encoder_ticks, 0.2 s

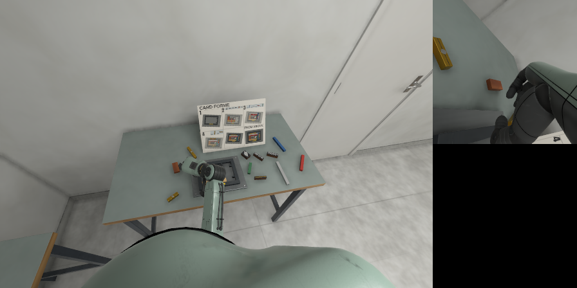R joints 35 2 104 40 -69 -77, 574 -179 73, 37 -19 -91, 80 57 21, 25, tips 22 26 129, 22 86 130, 8 52 89, -14 48 80. Torso joints 780. Base. Head -31 50. Camera 95 -40 876, 55 -34 -77, -52 -85 0
2442,2068,3228,2499,1258,1168,25,22,26,129,22,86,130,8,52,89,-14,48,80,780,0,0,2048,1690,2617

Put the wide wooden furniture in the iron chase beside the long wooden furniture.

2421,2111,3184,2514,1210,1095,25,22,25,129,22,86,130,8,53,89,-14,48,79,780,0,0,2048,1689,2618
